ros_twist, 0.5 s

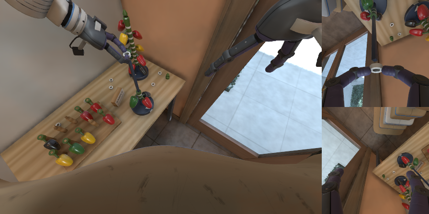R 267 -201 1235, 15 0 -99, -3 100 0, 126, tips 0 -75 146, 0 74 147. L 430 92 1153, 20 -55 -81, 94 34 0, 18, tips 0 19 130, 0 -15 130. Base. Camera 80 -3 1436, 45 -3 -89, -6 -100 0

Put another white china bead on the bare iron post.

right_twist: {linear: {x: 0.000, y: 0.000, z: 0.000}, angular: {x: 0.00, y: 0.00, z: 0.00}}
right_gripper: {position: 0.126}
right_thumb: {thumb_x: 0.000, thumb_y: 0.000, thumb_z: 0.000}
right_index: {index_x: 0.000, index_y: 0.000, index_z: 0.000}
left_twist: {linear: {x: -0.005, y: -0.004, z: -0.023}, angular: {x: 0.05, y: 0.02, z: 0.00}}
left_gripper: {position: 0.003}
left_thumb: {thumb_x: 0.000, thumb_y: 0.000, thumb_z: 0.000}
left_index: {index_x: 0.000, index_y: 0.000, index_z: 0.000}
cmd_vel: {linear: {x: 0.000, y: 0.000}, angular: {z: 0.000}}
